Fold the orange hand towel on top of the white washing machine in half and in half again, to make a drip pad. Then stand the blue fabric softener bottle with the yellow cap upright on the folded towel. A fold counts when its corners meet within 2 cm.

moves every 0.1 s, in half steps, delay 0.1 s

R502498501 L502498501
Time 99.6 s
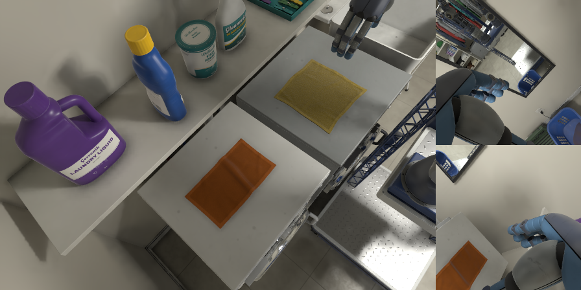C562 R563602357500600500432500427081t513490603i518589604m503590605r489590602e631598335 L632578272500600500568500573081t513510603i518411604m503411605r489410602e699596282

Rm500499500
Ri498500500m500484499r500491501
Ri496500500m500463488r500464495 L504500501
Ri496500500m501453468r502446473
Ri497500500m502464463r502456456
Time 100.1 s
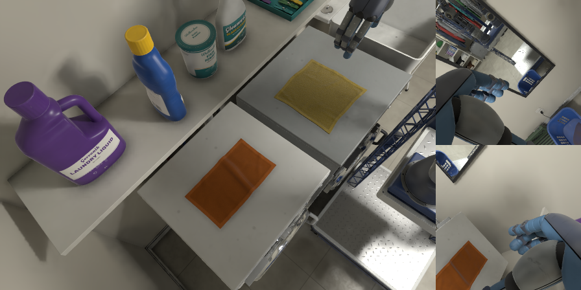C562 R563602357500600500432500427069t513490603i514589604m504553593r489554596e631598335 L632578272500600500568500573081t513510603i518411604m503411605r489410602e699596283

Rm501484473r502480460
Rm501496488r501497478
Rm500498494
Rt500501500i500499500m500500496r500500497
R494516498502500501500t500512501i500489501m500500497r500500499
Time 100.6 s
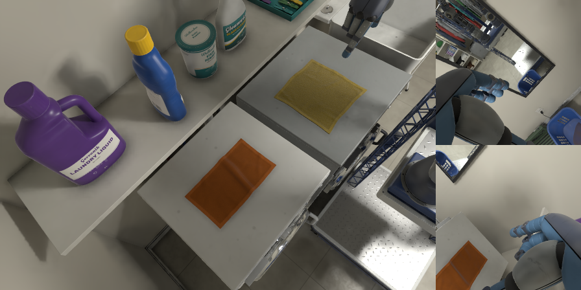C562 R563602357500600500432500427060t513490603i513588604m505536564r492534556e631598335 L632578272500600500568500573081t513510603i518411604m503411605r489410602e699596283

R479544493503500503500t500514501i500486501
R469562490503500505500t500514501i500485501
R466566490503500505500t500512500i500487500
R466566490505500504500t500513500i500487500
R466566490506500505500t500513500i500489500
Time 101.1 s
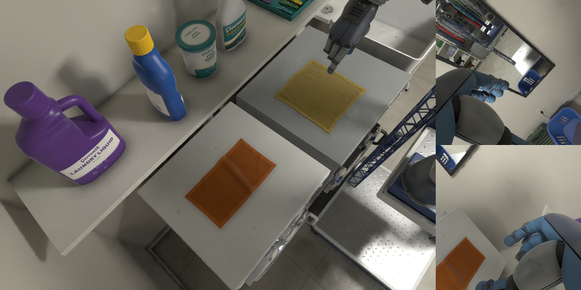C562 R554618355497600503432500427030t513510605i513567605m505537563r492534556e634597331 L632578272500600500568500573081t513510603i518411604m503411605r489410602e699596283

R466566490505500507500t500507499i500493499
R465568489505500507500t502526493i503474492m500500498r500500498
R465570489503500505500t500502500i500498500m501500500r500500499
R465570489503500505500t501511498i501489498m500500499
R462572489505500507500t499490502i498512503m500500501r500500501
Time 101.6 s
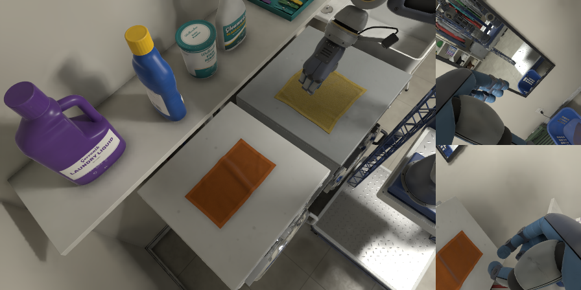C562 R544638352492599507432500427006t513526603i514552604m506537562r492534554e633597330 L632578272500600500568500573081t513510603i518411604m503411605r489410602e699596283

R462572489506500505500
R463572488506500505500t499492502
R462574489505500507500
R461576488505500507500
R461576488505500507500
